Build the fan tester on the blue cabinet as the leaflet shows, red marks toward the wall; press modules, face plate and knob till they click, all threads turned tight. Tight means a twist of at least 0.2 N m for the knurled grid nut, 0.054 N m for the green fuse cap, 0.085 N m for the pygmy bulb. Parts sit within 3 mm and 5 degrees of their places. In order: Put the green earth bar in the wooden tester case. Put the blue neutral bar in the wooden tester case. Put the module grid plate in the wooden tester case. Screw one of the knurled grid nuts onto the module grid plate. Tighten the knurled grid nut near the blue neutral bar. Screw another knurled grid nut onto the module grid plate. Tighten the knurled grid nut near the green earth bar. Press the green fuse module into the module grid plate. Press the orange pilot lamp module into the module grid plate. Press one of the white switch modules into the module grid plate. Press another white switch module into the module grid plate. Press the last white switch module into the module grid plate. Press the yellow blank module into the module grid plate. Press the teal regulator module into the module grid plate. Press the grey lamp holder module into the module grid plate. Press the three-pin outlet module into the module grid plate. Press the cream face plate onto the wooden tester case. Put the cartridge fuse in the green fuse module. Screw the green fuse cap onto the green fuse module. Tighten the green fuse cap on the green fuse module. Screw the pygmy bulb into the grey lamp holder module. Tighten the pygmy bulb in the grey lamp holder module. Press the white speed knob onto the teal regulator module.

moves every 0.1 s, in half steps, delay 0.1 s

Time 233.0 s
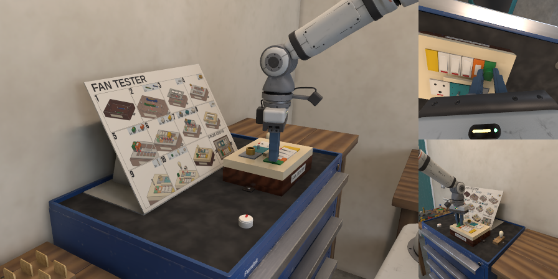C518 R539576460501600500474500404019e611472421

R500498500500444500508
R500498500500414500500
R500498500500394500500
R500500500500382500500
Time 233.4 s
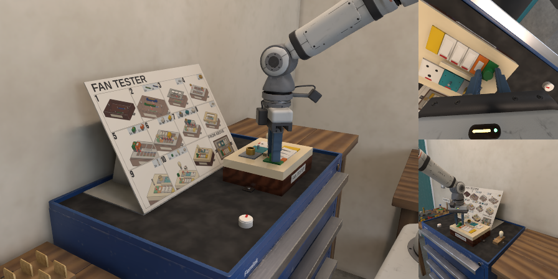C518 R539576460501600500529500404027e611472421

R500500500500380500500
R500500500500380500500
R500500500500382500500
R500500500500382500500
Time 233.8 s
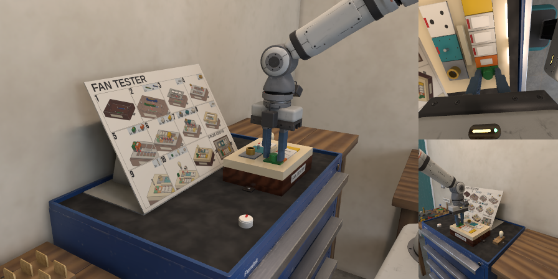C518 R539576460500600501592500460027e611472421

R500500500500380500500
R500500500500380500500
R500500500498382499500
R500500500498382499500
